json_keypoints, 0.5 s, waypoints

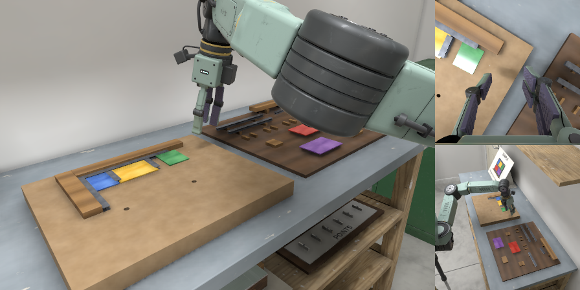R 720 205 92, 21 9 -97, 50 -87 3, 54. Base. Camera 174 593 313, 73 -57 -39, -62 -78 -3
{"arm": {"points": [694.5, 193.8, 208.3, 701.4, 236.8, 90.6, 738.2, 172.6, 92.5]}, "base": [0.0, 0.0, 0.000]}

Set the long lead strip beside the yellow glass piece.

{"arm": {"points": [693.4, 95.9, 202.8, 704.4, 123.0, 80.6, 765.1, 85.5, 100.2]}, "base": [-0.1, 0.1, 0.000]}
